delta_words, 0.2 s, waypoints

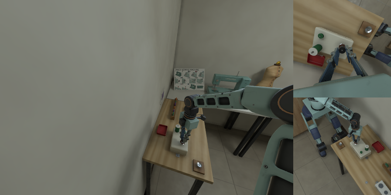R 239 584 468, 0 100 1, 29 0 -96, 25. Camera 703, 0 52 86, 100 0 0

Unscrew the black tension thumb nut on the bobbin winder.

R left 1 ccw 28 close 10
